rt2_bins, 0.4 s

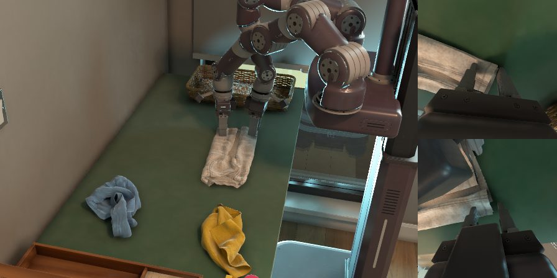R 317 -112 801, 10 5 -99, -5 -100 -6, 46. L 427 -93 795, -5 6 -100, 26 -96 -7, 46. Base. Camera 116 1473 1744, 19 -83 -53, -97 -24 2

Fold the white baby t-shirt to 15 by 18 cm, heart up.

0 128 127 131 128 128 128 130 125 132 128 130 130 129 131 128 128 128
